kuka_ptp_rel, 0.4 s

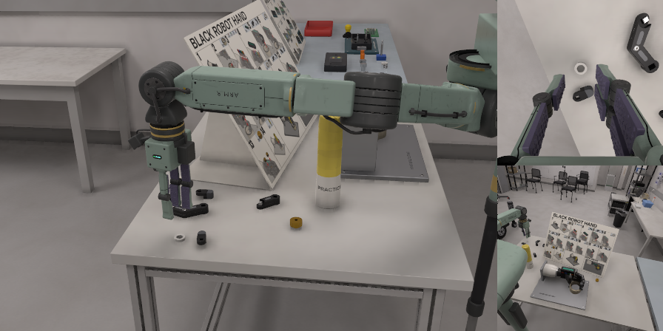R joints -54 106 98 63 72 91 7, 819 243 81, 0 0 -100, -26 -97 0, 38. Torso joints 620. Base. Camera 512 1155 609, 15 -89 -43, -99 -16 -2

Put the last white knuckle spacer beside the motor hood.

PTP_REL {A1 -0.07, A2 -3.09, A3 1.84, A4 1.46, A5 1.96, A6 -3.43, A7 -0.93}
